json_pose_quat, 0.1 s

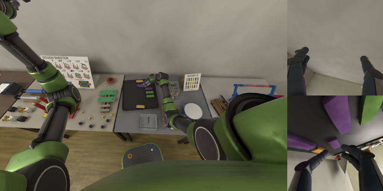R 702 -169 47, 20 72 -67, -87 45 21, 30, tips 0 -24 146, 12 23 147, -12 23 147. L 714 346 728, 94 17 28, 26 16 -95, 126, tips 0 75 145, 12 -74 147, -12 -74 147. Base. Head -14 57. Camera 103 -17 781, 53 -13 -84, -24 -97 0
{"right": {"position": [0.702, -0.169, 0.047], "rotation": [0.286, -0.439, 0.801, 0.290], "gripper": 0.030, "thumb": [0.000, -0.024, 0.146], "index": [0.012, 0.023, 0.147], "middle": [-0.012, 0.023, 0.147]}, "left": {"position": [0.714, 0.346, 0.728], "rotation": [0.642, -0.436, 0.410, -0.479], "gripper": 0.126, "thumb": [0.000, 0.075, 0.145], "index": [0.012, -0.074, 0.147], "middle": [-0.012, -0.074, 0.147]}, "base": [0.000, 0.000, 0.000], "head": [-0.242, 0.994]}

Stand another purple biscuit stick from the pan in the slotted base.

{"right": {"position": [0.702, -0.169, 0.046], "rotation": [0.284, -0.438, 0.802, 0.291], "thumb": [0.000, -0.025, 0.146]}, "head": [-0.240, 0.994]}
